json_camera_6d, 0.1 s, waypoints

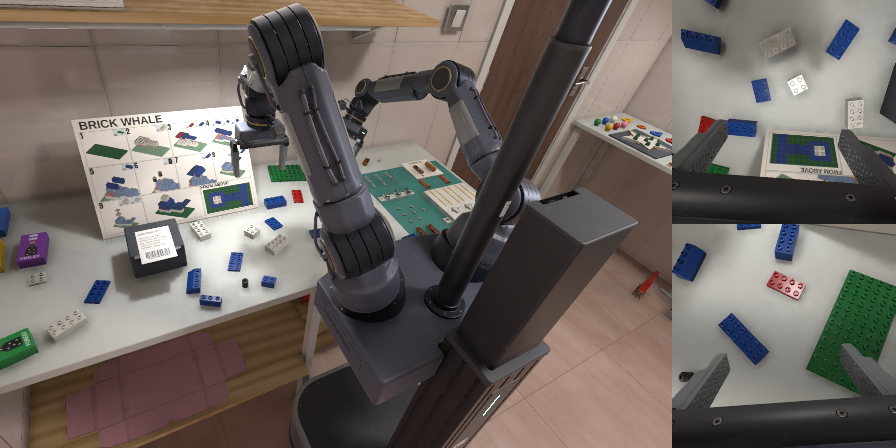R -5 -227 1274, -49 85 20, -70 -52 49, 110. L -194 -143 989, -13 76 63, -87 21 -44, 110. Base. Camera 1551, 13 -76 -63
{"right": {"position": [-0.005, -0.227, 1.274], "rotation": [-0.516, -0.097, -0.851, -0.705, -0.517, 0.486], "gripper": 0.110}, "left": {"position": [-0.194, -0.143, 0.989], "rotation": [0.472, 0.610, -0.637, -0.871, 0.214, -0.441], "gripper": 0.110}, "base": [0.000, 0.000, 0.000]}

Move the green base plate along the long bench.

{"right": {"position": [-0.047, -0.224, 1.297], "rotation": [-0.569, -0.257, -0.781, -0.548, -0.590, 0.593], "gripper": 0.110}, "left": {"position": [-0.194, -0.143, 0.990], "rotation": [0.472, 0.610, -0.636, -0.871, 0.214, -0.441], "gripper": 0.110}, "base": [0.000, 0.000, 0.000]}
